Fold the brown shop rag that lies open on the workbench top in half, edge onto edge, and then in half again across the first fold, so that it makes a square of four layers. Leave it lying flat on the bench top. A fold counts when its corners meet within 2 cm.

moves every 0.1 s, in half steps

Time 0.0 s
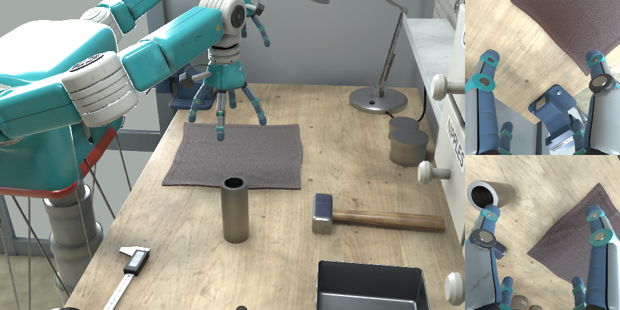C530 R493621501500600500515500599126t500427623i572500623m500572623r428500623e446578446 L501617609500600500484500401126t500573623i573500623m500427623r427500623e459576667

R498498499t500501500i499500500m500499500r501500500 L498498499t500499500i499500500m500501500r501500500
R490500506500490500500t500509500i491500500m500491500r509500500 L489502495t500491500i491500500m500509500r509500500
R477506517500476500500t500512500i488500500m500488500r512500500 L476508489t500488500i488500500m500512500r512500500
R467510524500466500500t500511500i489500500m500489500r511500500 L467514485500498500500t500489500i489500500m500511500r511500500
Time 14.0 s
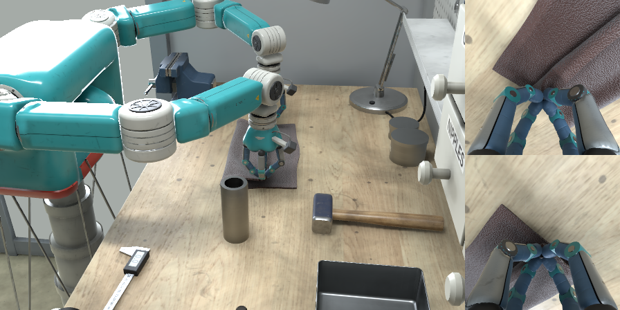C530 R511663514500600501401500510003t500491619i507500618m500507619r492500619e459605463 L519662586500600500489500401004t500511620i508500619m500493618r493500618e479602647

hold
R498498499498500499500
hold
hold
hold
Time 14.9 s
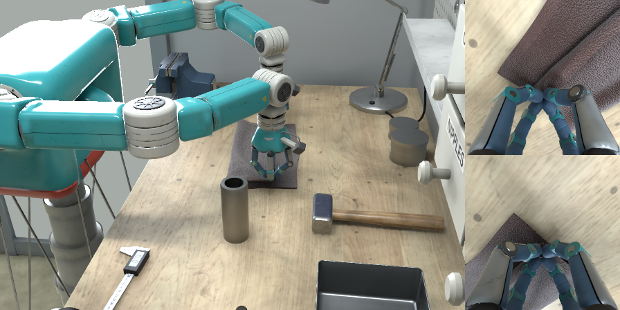C530 R517664515500600501401500510003t500491619i507500618m500507619r492500619e460606469 L521663587500600500489500401004t500511620i508500619m500493618r493500618e479603645

R517500498 L507500506
hold
hold
hold
R503500497 L499500504
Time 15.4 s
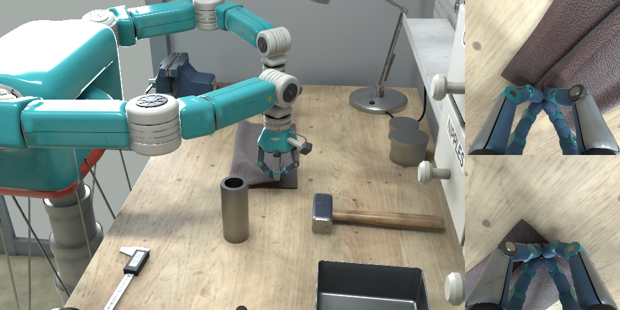C530 R519664515500600500401500510003t500491619i507500618m500507619r492500619e461607471 L522663587500600500489500401004t500511620i508500619m500493618r493500618e479603645

R507502496m500473477r528500476 Lr527500477
R507500498t500512492i481500486m500482486r520500485 L499500504t500487491i482500486m500518486r518500486
R502498501t500496500i501500499m500502499r499500498 L499498504t500503499i501500499m500498499r498500499
R498496501t500484504i517500505m500518504r484500504 L497496503t500515503i517500504m500482504r483500504
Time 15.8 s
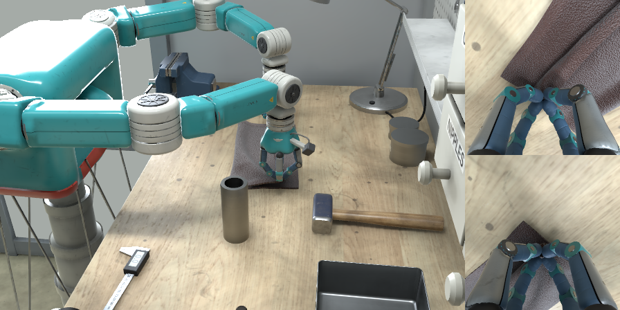C530 R521665514500600500401500510005t500489620i508500619m500508619r491500619e461607473 L522664587500600500489500401006t500512620i508500619m500492619r492500619e479604645

R498496501t500483504i520500505m500521505r481500504 L498496501t500516504i520500505m500480505r480500505
Rt500484503i520500504m500521504r480500504 L499496498t500514503m500479504r479500504
R497496503t500494501i510500502m500510502r490500502 L499496498t500506501i509500502m500490502r490500502
R497496503t500499500i503500500m500502500r497500500 L499494498t500501500m500497501r497500501
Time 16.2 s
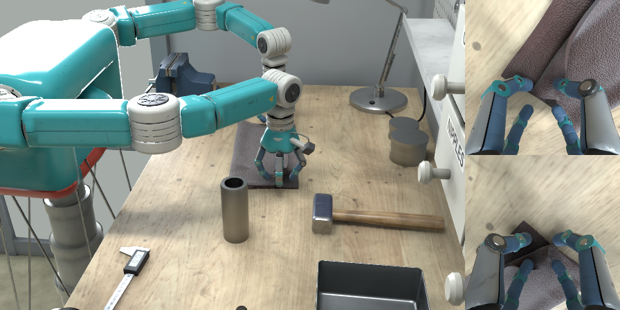C530 R521664515500600500401500510043t500472623i528500623m500528623r472500623e461607473 L522664587500600500489500401042t500527623i526500623m500472623r472500623e479603645

R499492504r501500500 L499492498m500501500
R503482503i499500500 L503486497m500502500r502500500
R506472502 L509478498
R508462500 L509468498
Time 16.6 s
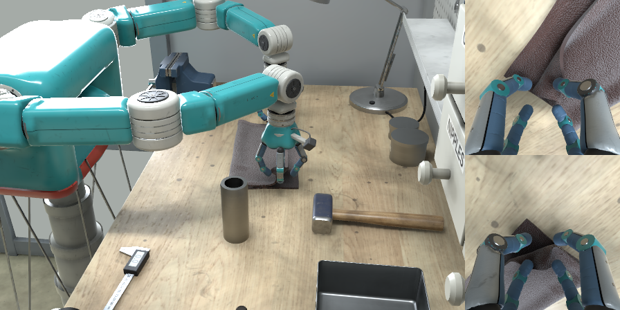C530 R522661515500600500401500510041t500473623i527500623m500527623r473500623e461606475 L523661586500600500489500401041t500527623i527500623m500473623r473500623e480602644

R508452500 L504462499
R499436496 L493462504
R487422488e496454484 L480466511
R477412479 L471480515
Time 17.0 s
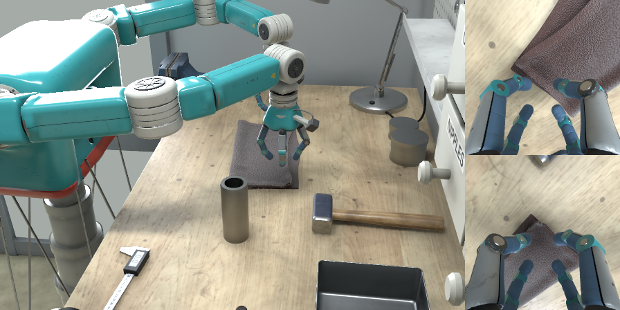C530 R522649514500600500401500510041t500473623i527500623m500527623r473500623e461598474 L523654587500600500489500401040t500527623i527500623m500473623r473500623e479599645

R466412472 L467496516
R454416463 L472508513
R448428455 L478514511
R463456467 L486508505
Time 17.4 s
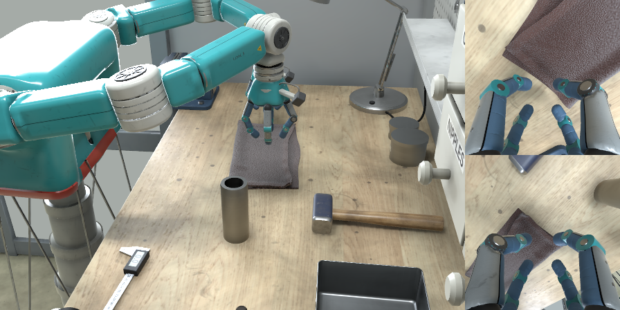C530 R514632506500600500401500511041t500473623i527500623m500527623r473500623e456589462 L517655590500600500489500401040t500527623i527500623m500473623r473500623e477599650

hold
R498496501 L499498502
hold
R500500500t500504500i496500500m500496500r504500500
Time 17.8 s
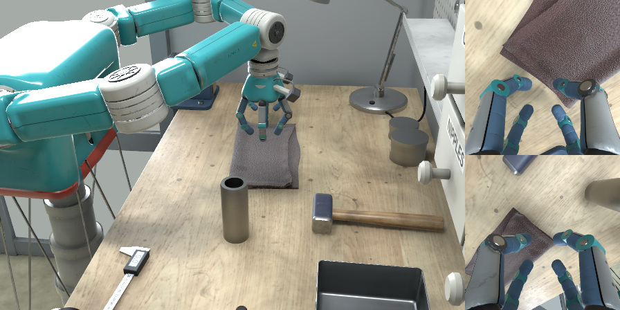C530 R512630505500600500401500511041t500473623i527500623m500527623r473500623e456589460 L517656590500600500489500401040t500527623i527500623m500473623r473500623e477599651

R507516506t500504499i494500498m500494498r506500498
R515534512501500498500t500514495i480500492m500481492r520500492
R521544516t500503499i495500499m500496499r505500499
R523546516501500498500t500511495i484500493m500485493r516500493e509520521
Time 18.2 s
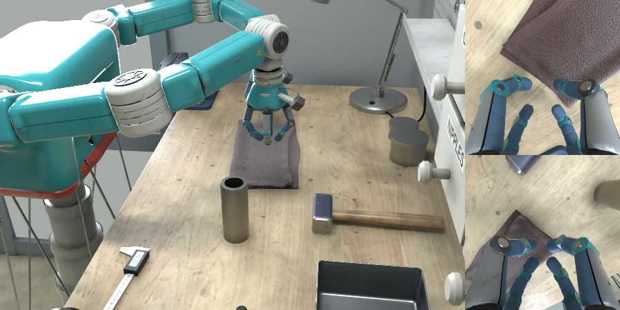C530 R515636507501600500401501511019t500483620i515500619m500515619r486500619e457592462 L517656590500600500489500401040t500527623i527500623m500473623r473500623e477599651

R522550518t500495503i507500504m500507504r493500504
R523554516501500498500r492500504
R523560516501500496500i511500505m500510505r489500505
R523562516i506500502
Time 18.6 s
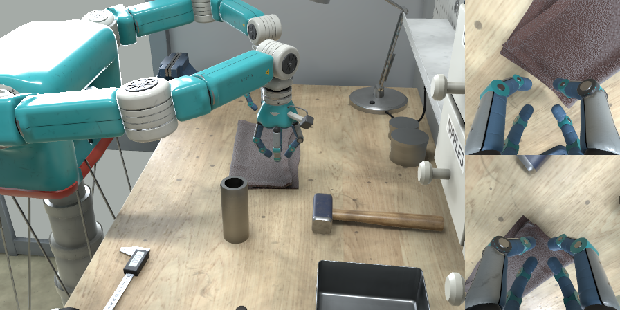C530 R520649510502600501401502510028t500478623i520500623m500520622r480500623e460598468 L517656590500600500489500401040t500527623i527500623m500473623r473500623e477599651

R522564518
R521562516501500498500
R514554510
R507546506501500496500
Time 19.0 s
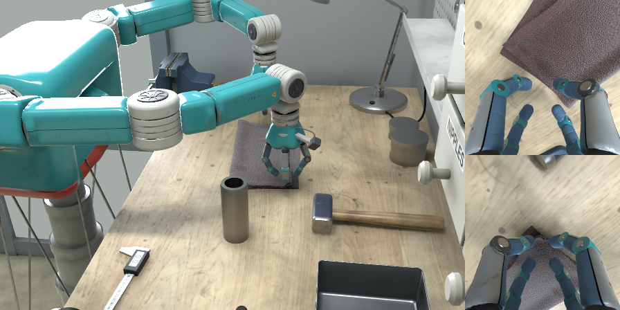C530 R525662513503600501401503510031t500478623i522500623m500522623r478500623e461606474 L517656590500600500489500401040t500527623i527500623m500473623r473500623e477599651

R501536502
R498528501t500505500i496500500m500496500r504500500
R498514501t500505498i494500498m500494498r506500498
Rt500512494i483500492m500483492r518500492
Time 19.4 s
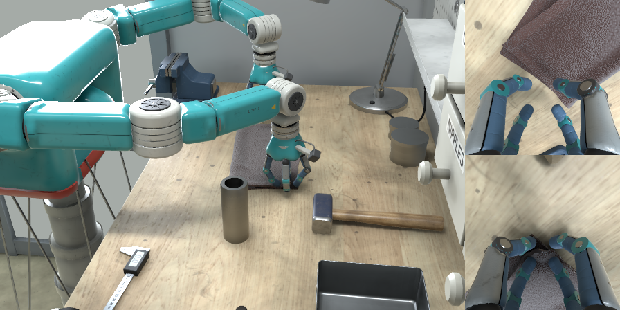C530 R525668514504600501401504510025t500481623i520500623m500520623r480500623e461610474 L516656590500600500489500401040t500527623i527500623m500473623r473500623e477599651

R496502501t500505500i495500500m500496501r505500500
R496500501t500506502i495500502m500495502r506500502
R495496503t500500501i498500500m500498500r503500499
Rt500515491i478500486m500480487r522500486
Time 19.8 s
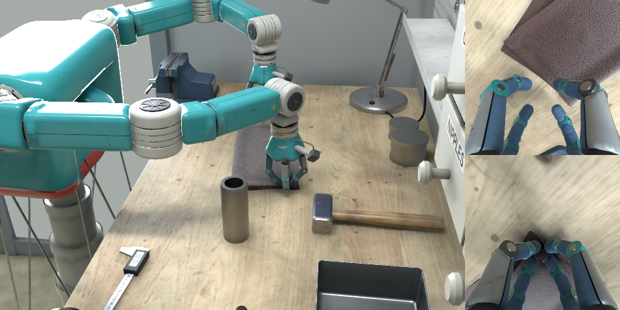C530 R524669514504600501401504510010t500488623i512500622m500511622r489500622e461610474 L516656590500600500489500401040t500527623i527500623m500473623r473500623e477599651

R495500503t500525481i465500470m500467472r534500471
Rt500525482i466500470m500467472r534500471
R498498501i468500472m500468474
R498496501m500469474r532500472
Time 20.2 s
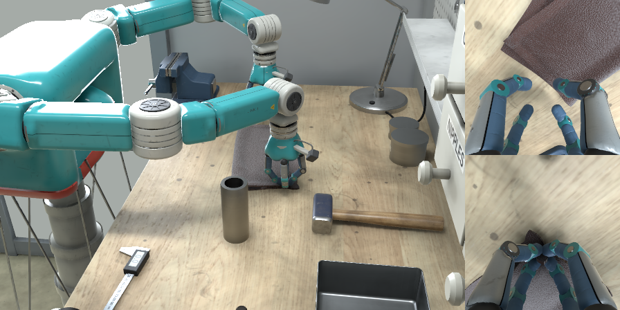C530 R524669515504600501401504510004t500491621i508500620m500508620r492500620e461610474 L516656590500600500489500401040t500527623i527500623m500473623r473500623e477599651

R499490502e501488504
R504482501m500469473
R508480500
R512484501
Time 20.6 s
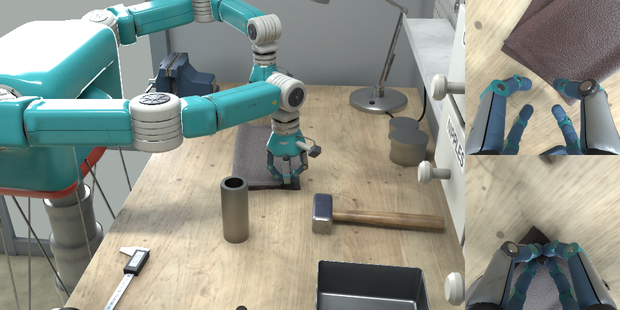C530 R525666515504600501401504510003t500491620i508500620m500508620r492500620e461608476 L516656590500600500489500401040t500527623i527500623m500473623r473500623e477599651

R515492500
R515500500t500522483i469500472m500469474r532500472
R508502500t500513490i478500483m500478484r522500483
R502498501t500496499i500500497m500500498r501500497
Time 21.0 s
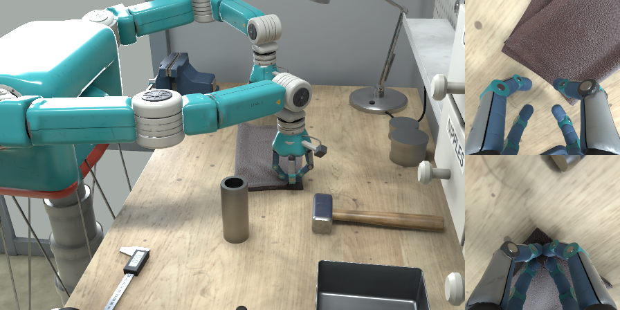C530 R528666515504600501401504510004t500491621i508500620m500509620r491500620e461608480 L517656590500600500489500401040t500527623i527500623m500473623r473500623e477599651

Rt500484502i517500502m500516503r484500502
Rt500482503i519500503m500519504r481500503
Rt500483503i520500503m500520504r480500504
Rt500493501i510500502m500510502r490500502
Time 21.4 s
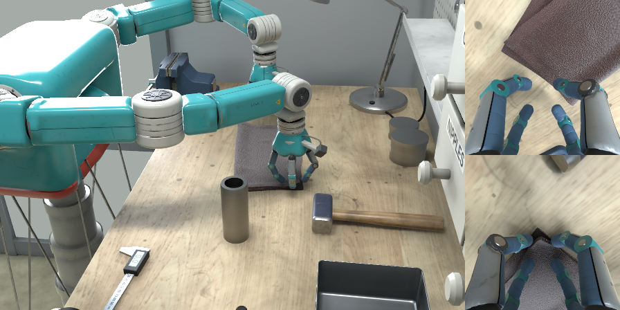C530 R528666515504600501401504510040t500473623i527500623m500527623r474500623e461608480 L516656590500600500489500401040t500527623i527500623m500473623r473500623e477599651

Rt500499500i503500500m500503500r497500500
Ri499500500m500499500r501500500
hold
R498496499
R498494499
hold
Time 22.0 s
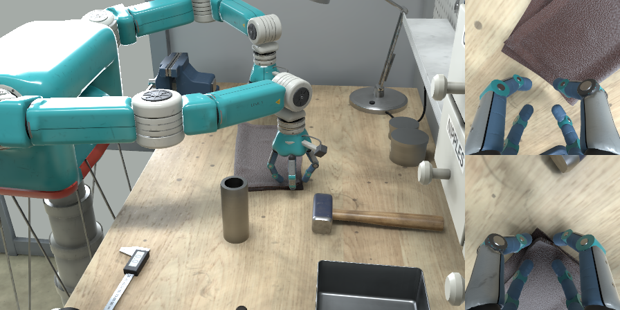C530 R528666515504600501401504510041t500473623i527500623m500527623r473500623e461608480 L516656590500600500489500401040t500527623i527500623m500473623r473500623e477599651

R498494501
R498492501
R498482501
R498468499
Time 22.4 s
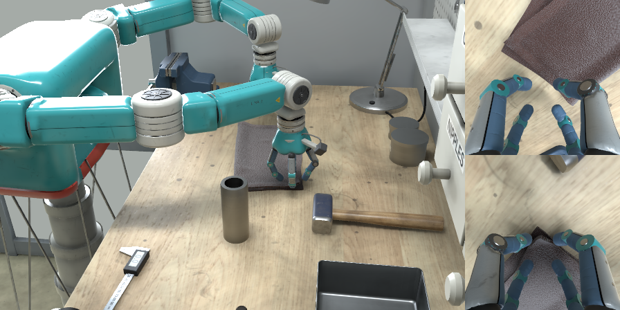C530 R528665515504600501401504510040t500473623i527500623m500527623r473500623e461607480 L517656590500600500489500401040t500527623i527500623m500473623r473500623e477599651

R498456499499500502500
R496450499
R490448497499500502500
R483448493499500502500
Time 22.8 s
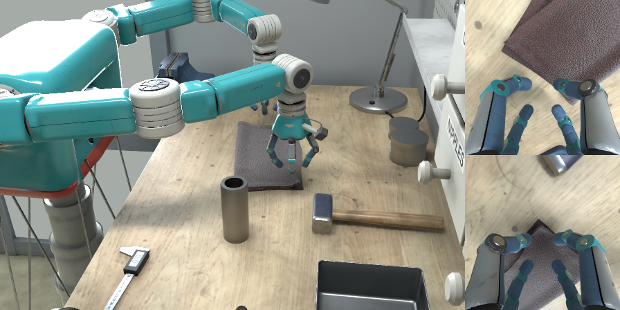C530 R528655514503600501401503510040t500473623i527500623m500527623r473500623e461602480 L517656590500600500489500401040t500527623i527500623m500473623r473500623e477599651

R476454489
R475460487499500502500
R473466486
R471468486499500504500
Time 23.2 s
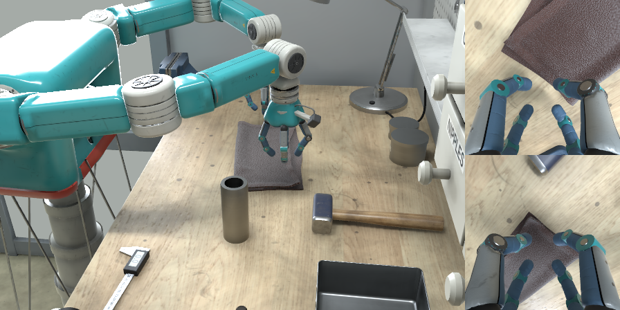C530 R523647512502600501401502510040t500473623i527500623m500527623r473500623e460598472 L517656590500600500489500401040t500527623i527500623m500473623r473500623e477599651

R469472485
R473476486499500502500e492480469
R482486491e496486482
hold
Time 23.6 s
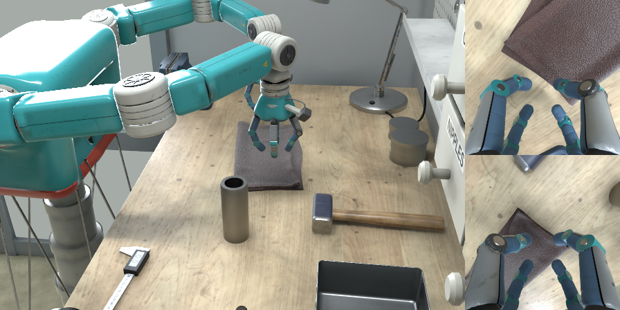C530 R518642509500600500401500510040t500473623i527500623m500527623r473500623e459594466 L516656590500600500489500401040t500527623i527500623m500473623r473500623e477599651

hold
hold
R488478493 L498510491500498500500
R477460484 L496524482500496500500
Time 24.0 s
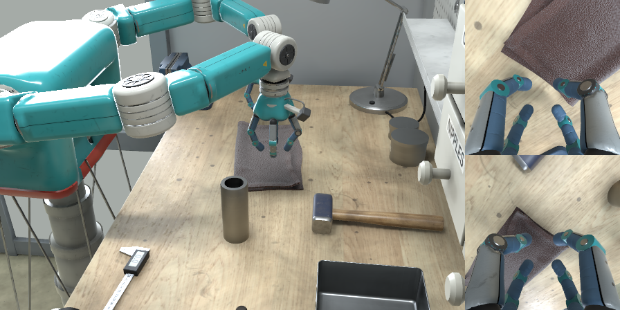C530 R517641509500600500401500510040t500473623i527500623m500527623r473500623e458594465 L517657589500600500490500401040t500527623i527500623m500473623r473500623e477600650

R471450476 L496532482500496500500
R466448472 L497532487500496500500
R459446466 L498534493500496500500
R451446458 L499532498500496500500
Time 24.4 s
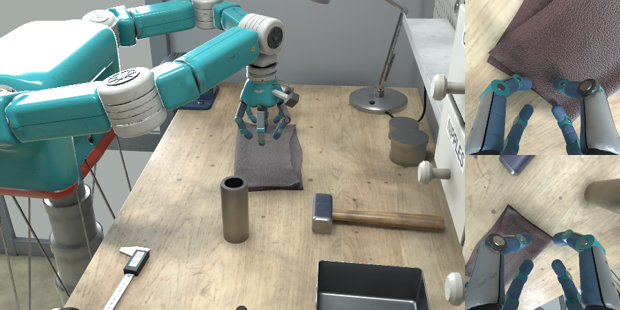C530 R510630503500600500401500510040t500473623i527500623m500527623r473500623e455589456 L516665586500600500493500400040t500527623i527500623m500473623r473500623e478604648

R441454451 L498524499500496500500
R434464445e457478428 L498518499498496499500t500495500i495500500m500504500r504500500
R433476443 L497510497t500489496i484500494m500516494r516500494
R438482446 L497508497500498500500t500478489i470500484m500531483r530500484
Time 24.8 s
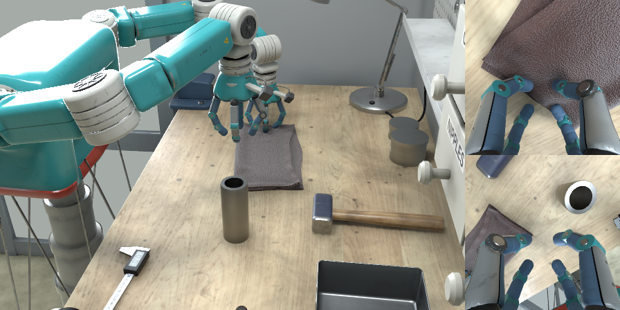C530 R497623491501600500401500510040t500473623i527500623m500527623r473500623e446585441 L516668586500600499495499400032t500523623i523500623m500477623r477500622e478606648

R446490453 L499508496t500471482i462500472m500538472r538500473
R453494458 L499504496t500478486i471500479m500529479r529500479
R469496475 L497500497t500483490i476500484m500524484r523500484
R488496493 L497500495m500523484
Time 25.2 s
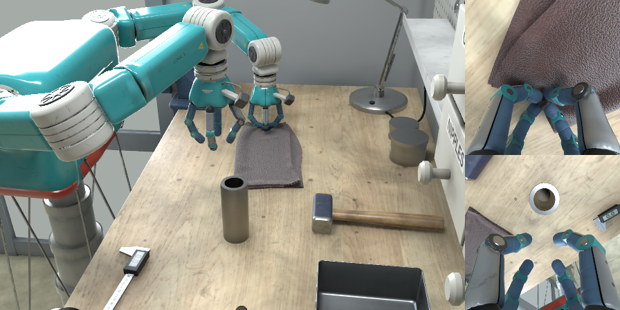C530 R488622482500600501401500510040t500473623i527500623m500527623r473500623e438585431 L516669585500600499496499400008t500512618i509500616m500491616r491500616e479606647

L497500495t500482489i476500483m500524483r523500483
L497502495t500481488i475500481m500525481r524500482
R500496500498500499500 L498502493r525500481
L498502493i474500480
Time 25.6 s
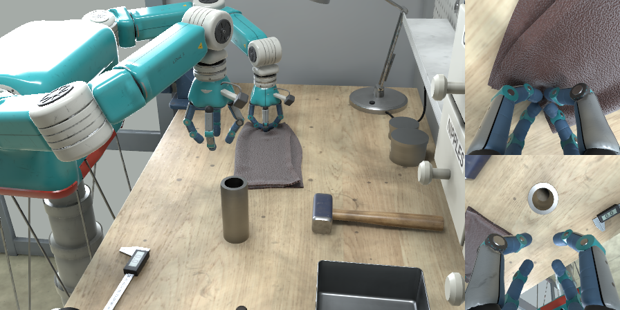C530 R488621483500600500401500510040t500473623i527500623m500527623r473500623e438584432 L516669584500600499496499400007t500512619i509500617m500491617r491500617e479606646

Lt500480487m500526480
hold
Lr526500480
Lt500480486m500526479
Li473500479r526500479
hold
L497500497
L497488489
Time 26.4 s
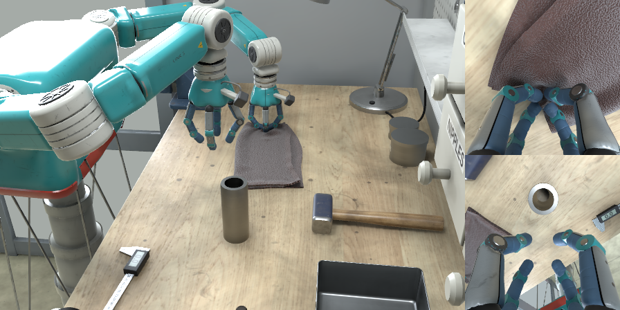C530 R488621483500600500401500510040t500473623i527500623m500527623r473500623e438584432 L516669583500600500496500400007t500512619i509500618m500491618r491500618e479606645

L495472480
R498498499 L496456470
L495448464
L493446455
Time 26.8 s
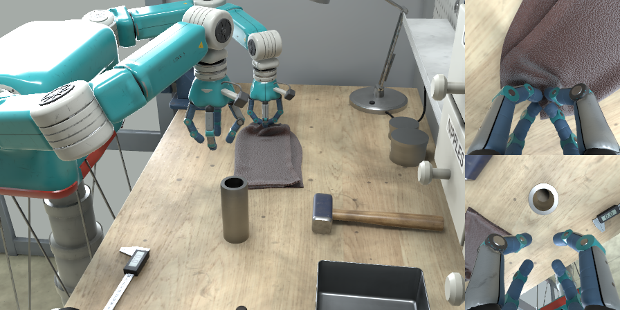C530 R488621483500600500401500510040t500473623i527500623m500527623r473500623e438584432 L516661577500600500496500400007t500512619i509500618m500491618r491500618e480603641

L494444447
L494444436
L494448430
L493460424
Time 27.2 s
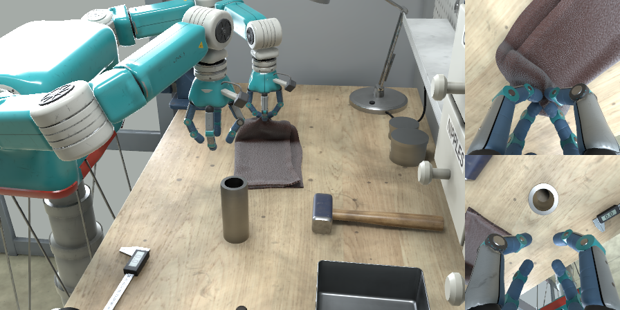C530 R488621483500600500401500510040t500473623i527500623m500527623r473500623e438584432 L515650564500600500496500400007t500512619i509500618m500491618r491500618e482598629

L493474417
L493496419
L492514423
L494528438
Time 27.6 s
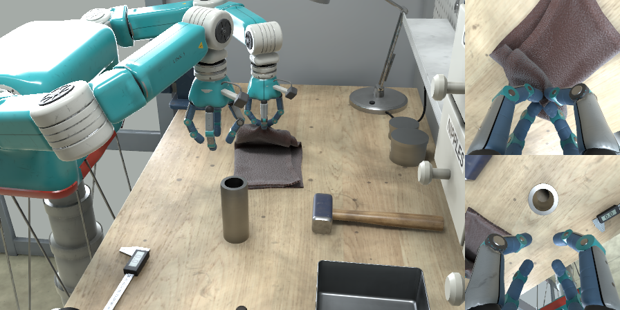C530 R488622482500600500401500510040t500473623i527500623m500527623r473500623e438584432 L514649547500600500496500400007t500512619i509500618m500491618r491500618e483597612

L495534449
L496536460
L496532468
L496518482
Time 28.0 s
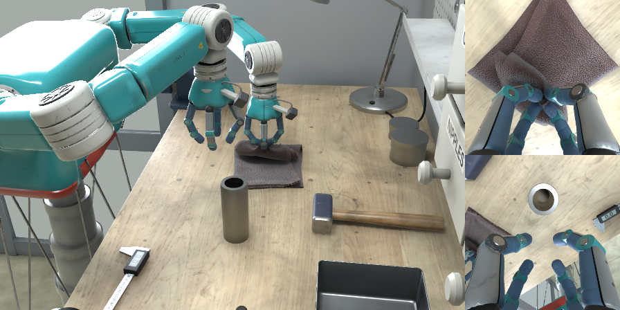C530 R488622483500600500401500510040t500473623i527500623m500527623r473500623e438584432 L513657537500600500496500400007t500512619i509500618m500491618r491500618e482602603

hold
hold
hold
hold
